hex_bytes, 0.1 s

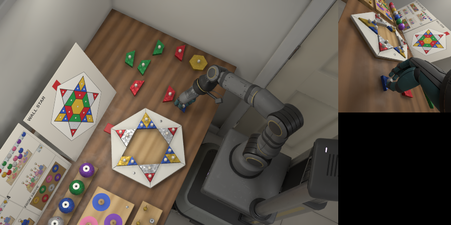R 214 1427 582, 0 100 0, -94 0 -33, 13, tips 13 26 105, 20 51 106, 5 52 106. Base. Camera 1461, 10 93 36, 99 -11 0

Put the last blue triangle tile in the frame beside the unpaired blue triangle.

7FB7FF807800800800FFF80080F8008007E78018007EB801800800800
